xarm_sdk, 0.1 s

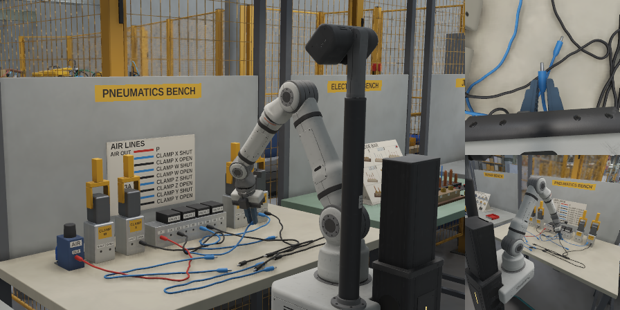R 556 -108 89, 12 -36 -93, -94 -34 1, 12. Base. Camera -955 1321 633, 74 -65 -15, -66 -75 0
arm.set_servo_cartesian([556.1, -108.5, 88.7, 179.5, -22.1, -69.9])
arm.set_gripper_position(96)
base.move(0.0, 0.0, 0.0)

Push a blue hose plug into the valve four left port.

arm.set_servo_cartesian([568.4, -104.1, 87.6, 179.8, -22.7, -60.0])
arm.set_gripper_position(0)
base.move(0.2, 0.0, 0.0)
